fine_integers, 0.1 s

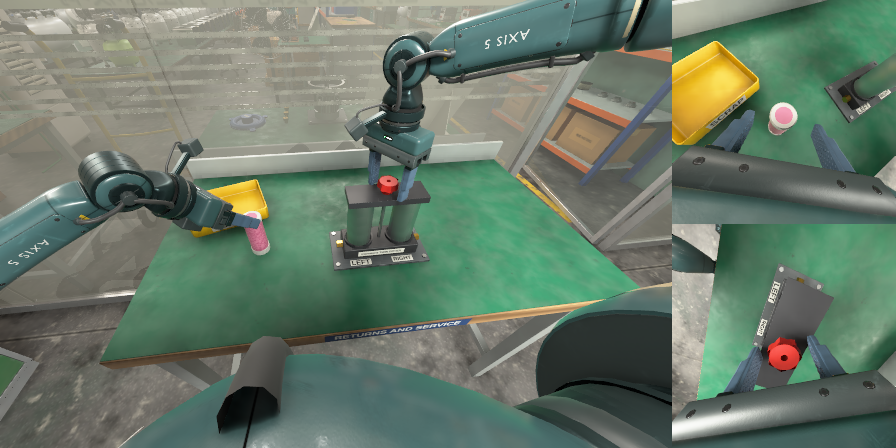R 463 -214 189, 0 0 -100, 88 47 0, 64. L 513 86 134, 43 -49 -76, -75 -66 1, 80. Base. Head -14 45. Camera 108 -20 471, 69 -17 -70, -24 -97 0
46278,-21398,18860,-16161,-26916,-5,6371,51328,8648,13395,24680,-11046,9057,7984,0,0,0,-2454,7818

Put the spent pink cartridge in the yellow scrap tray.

46267,-21444,19213,-16189,-26905,-3,6371,51401,8526,13096,24680,-11046,9057,7984,-2,1,1,-2452,7816
